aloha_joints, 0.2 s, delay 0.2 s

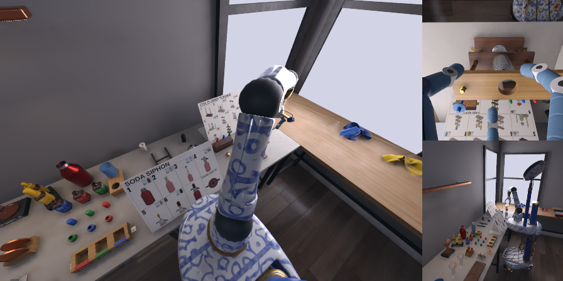R joints 42 28 -25 84 12 70 -129, 312 -430 284, 1 0 -100, 50 86 0, 90, tips 0 -53 146, 46 26 146, -46 27 147. Torso joints 587. Base. Camera 7 109 789, 56 -35 -75, -53 -85 0
[0.742, 0.484, -0.430, 1.472, 0.218, 1.225, -2.245, 0.63, 0.000, -0.053, 0.146, 0.046, 0.026, 0.146, -0.046, 0.027, 0.147, 0.587, 0.000, 0.000, 0.000]

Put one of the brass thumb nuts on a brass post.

[0.620, 0.415, -0.469, 1.462, 0.210, 1.305, -1.898, 0.41, 0.000, -0.036, 0.146, 0.030, 0.017, 0.146, -0.032, 0.018, 0.147, 0.587, 0.000, 0.000, 0.000]
